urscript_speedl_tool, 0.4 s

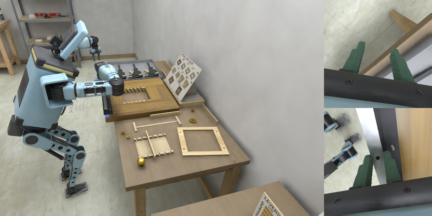R -436 810 1468, -1 100 0, 96 1 28, 21. L -664 796 2141, 1 100 0, 67 -1 74, 46. Base. Camera 1712, 2 54 84, 100 -4 0

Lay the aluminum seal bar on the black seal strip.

speedl(in_tool([0.000, 0.069, 0.039, -0.03, 0.00, 0.02]), a=5) # right
rq_move(255) # right
speedl(in_tool([0.000, 0.000, 0.000, 0.00, 0.00, 0.00]), a=5) # left
rq_move(148) # left
set_base([0.000, 0.000, 0.000])
